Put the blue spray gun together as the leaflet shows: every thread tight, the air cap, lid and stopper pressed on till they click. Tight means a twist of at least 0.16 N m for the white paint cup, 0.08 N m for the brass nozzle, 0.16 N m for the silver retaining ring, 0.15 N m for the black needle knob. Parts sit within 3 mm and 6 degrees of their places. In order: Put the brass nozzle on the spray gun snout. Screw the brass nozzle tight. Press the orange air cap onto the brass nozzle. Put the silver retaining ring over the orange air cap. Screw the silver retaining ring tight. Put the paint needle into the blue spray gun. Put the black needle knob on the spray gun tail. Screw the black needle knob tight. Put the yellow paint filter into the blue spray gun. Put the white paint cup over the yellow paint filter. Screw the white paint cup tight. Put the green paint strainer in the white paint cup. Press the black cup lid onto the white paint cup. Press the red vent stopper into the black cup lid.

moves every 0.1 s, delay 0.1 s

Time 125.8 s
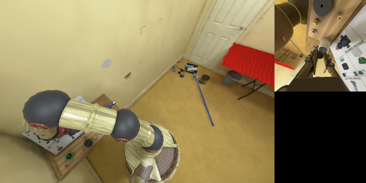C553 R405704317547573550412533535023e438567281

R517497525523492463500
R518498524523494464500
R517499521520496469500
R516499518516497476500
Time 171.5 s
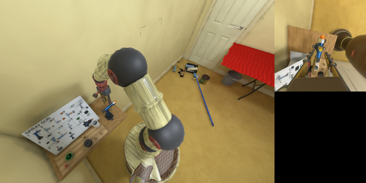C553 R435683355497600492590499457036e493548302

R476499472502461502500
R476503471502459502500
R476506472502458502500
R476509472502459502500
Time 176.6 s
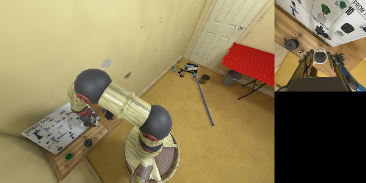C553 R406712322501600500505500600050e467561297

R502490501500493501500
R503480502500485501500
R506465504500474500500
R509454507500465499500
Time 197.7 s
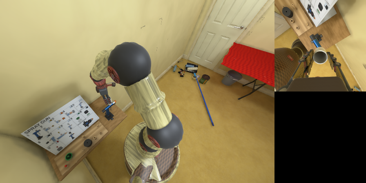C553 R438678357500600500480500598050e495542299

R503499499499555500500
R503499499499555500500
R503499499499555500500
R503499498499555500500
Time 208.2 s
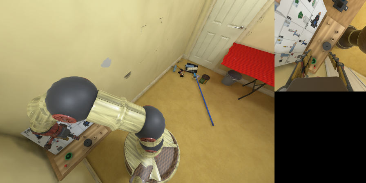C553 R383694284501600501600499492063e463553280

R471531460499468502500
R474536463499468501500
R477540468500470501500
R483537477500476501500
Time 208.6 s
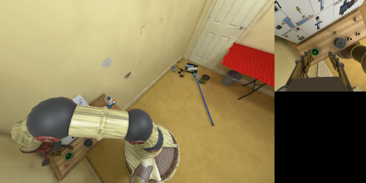C553 R371709268501600500592499540063e448564273

R490530485499483501500
R496517493499491502500
R500506499
hold
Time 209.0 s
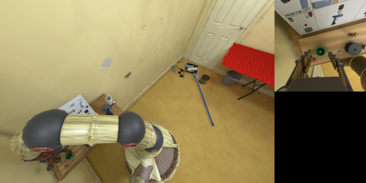C553 R367720262500600500581499558063e440574269

hold
R500499500
hold
hold
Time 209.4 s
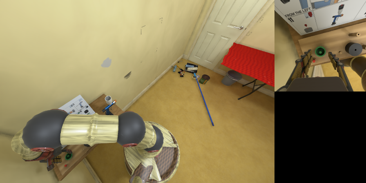C553 R367720262500600500581500558063e440574269

hold
R502503500500499500461
R503508500
R503513500
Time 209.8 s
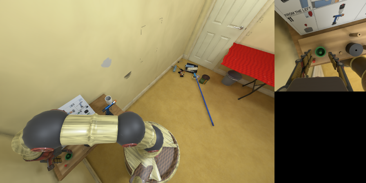C553 R367722262500600500581500559063e439575269

R501514500
R502511501
R502505501
hold
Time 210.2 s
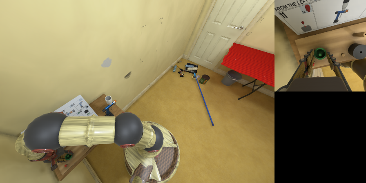C553 R367727262500600500581500559043e437578269

hold
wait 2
R501498500500500500483
hold
hold
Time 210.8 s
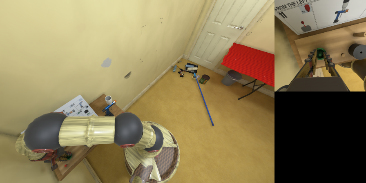C553 R367728262500600500581500559024e437579269

hold
hold
hold
hold
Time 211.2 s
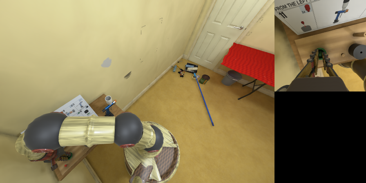C553 R367728262500600500581500559011e437578269

hold
hold
R502493500500500500497
R502488500500500500497
R501485500500500500497
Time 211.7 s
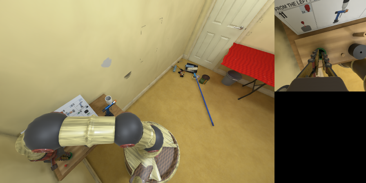C553 R367727262500600500581500559010e437578269

R502486500
R501491500
hold
hold
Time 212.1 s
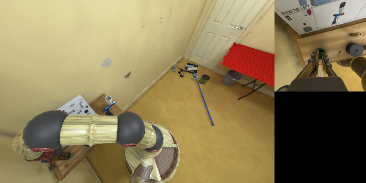C553 R367722262500600500581500559009e439575269

hold
hold
hold
R506491506
R511482512
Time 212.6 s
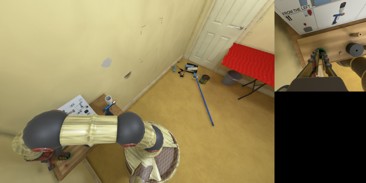C553 R367722262500600500581500559009e439575269

R517471522
R525465531
R530462538500501500500
R532463541500502499500
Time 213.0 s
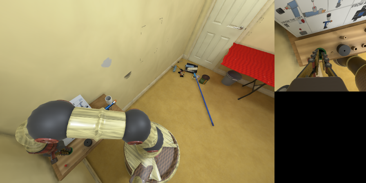C553 R374712271500600500581500559009e448566274

R533465542500503499500
R534467543500503499500
R534468544500503499500
R534468545501504499500
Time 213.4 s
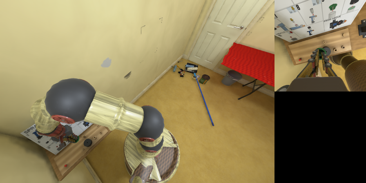C553 R387697289499600499583501556009e463553282

R535469545501505499500
R535469545501505499500
R535470545501506498500
R535471545501506498500
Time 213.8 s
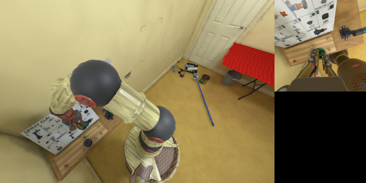C553 R401684308499600499587502550009e479545287

R536472546501506499500
R536471546501507499500
R537472546500508498500
R536473547500508498500
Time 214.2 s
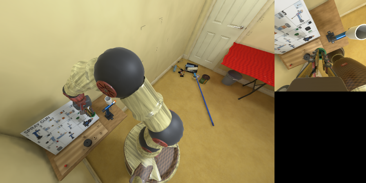C553 R416672327499600499591502541009e492540289

R536475548501508499500
R537477547501508499500
R534484543501507499500
R528491536501506499500
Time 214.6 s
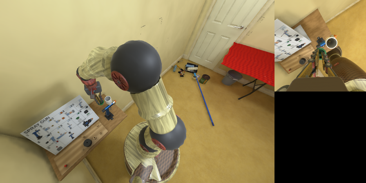C553 R431661347499600498595502530009e500537290

R518500522501504498500
R508505510501502498500
R503506502
R502504500
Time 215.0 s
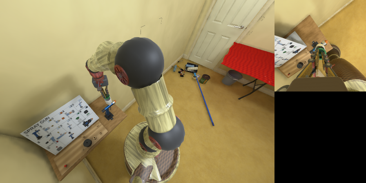C553 R438661358500600498597501524009e501537293

R502502499
R501501500
R501500500
R501500500
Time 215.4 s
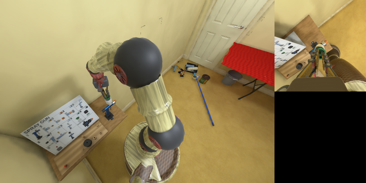C553 R439662358500600499597500524009e500538294

hold
hold
hold
R501500500
R500503500
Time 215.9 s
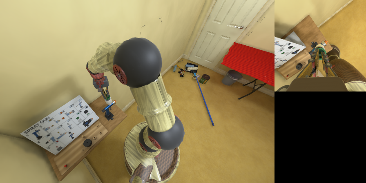C553 R439663358500600499597500524009e500538294

R500508500500500499500
R500511499
R500512499
R501511499
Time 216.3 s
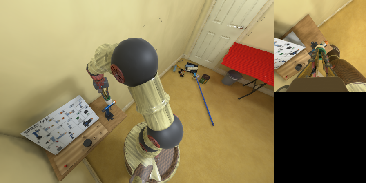C553 R438666358501600499597499524009e498539295

R502507499
R502503500
hold
hold
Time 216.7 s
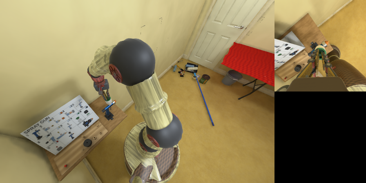C553 R438670358501600499597499524009e497539297

R501500500500500500514
R501499500
hold
hold
hold
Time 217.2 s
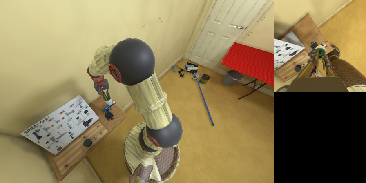C553 R438670358501600499597499524013e497540297

hold
hold
hold
R501493498501500500540
R499487495501498500540
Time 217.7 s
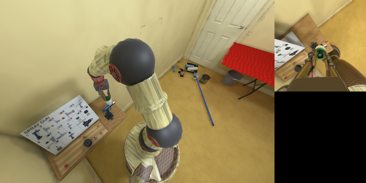C553 R438670358501600499597499524024e497540297

R493484485500494500540
R486486473499489500540
R479496463500485500540
R475508456500482500540
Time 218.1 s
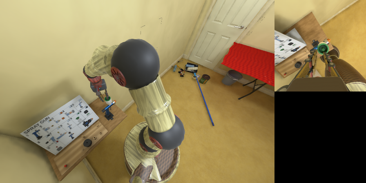C553 R435665351501600500594499533027e499538292

R474520453499481501540
R475526455499481501500
R476529457499481501500
R476530457499481501500
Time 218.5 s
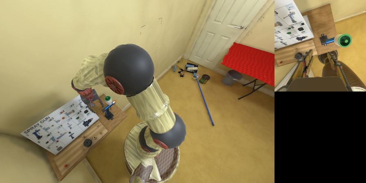C553 R423672332502600501582498557060e494539289

R477532458499482501500
R478533458499482501500
R478534459499482501500
R478535460499483502500
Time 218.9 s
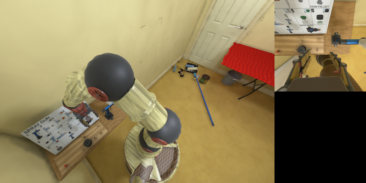C553 R413686314502600501563498578074e483544288

R479537461499484502500
R480537462499484501500
R482540464499484501500
R483540469499486501500
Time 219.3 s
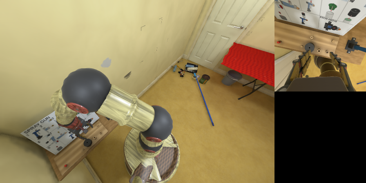C553 R403702297502600502541498591074e468552284

R488535477499490501500
R493527485499493502500
R497515493499496502500
R500505498
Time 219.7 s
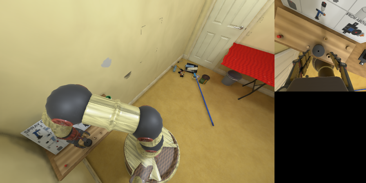C553 R398718287501600501526498597074e456561281

R501501500
hold
hold
hold
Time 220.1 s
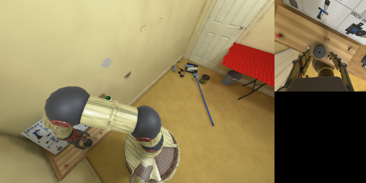C553 R397720286500600501525499597074e455563281

R501504500
R501511499499500500500
R501518499
R500521499
